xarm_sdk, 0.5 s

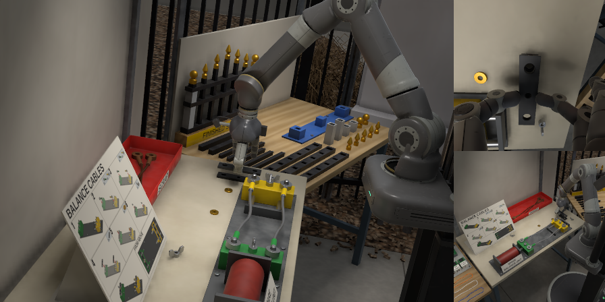R 501 -272 883, -1 -5 -100, -11 -99 5, 23, tips 0 -26 159, 30 108 169, 0 20 161, -30 108 170. Camera 548 1756 1751, 0 -93 -38, -99 -5 13
arm.set_servo_cartesian([500.9, -271.7, 883.2, 177.0, 0.1, -6.3])
arm.set_gripper_position(131)
arm.move_thumb(0.0, -26.4, 158.7)
arm.move_index(30.3, 108.1, 169.2)
arm.move_middle(0.0, 20.4, 160.9)
arm.move_ring(-30.3, 107.8, 169.6)

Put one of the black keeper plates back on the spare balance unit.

arm.set_servo_cartesian([501.1, -271.9, 887.1, 177.1, 0.1, -6.2])
arm.set_gripper_position(48)
arm.move_thumb(0.0, -13.4, 151.9)
arm.move_index(30.3, 101.2, 173.1)
arm.move_middle(0.0, 1.3, 149.9)
arm.move_ring(-30.3, 101.1, 173.2)
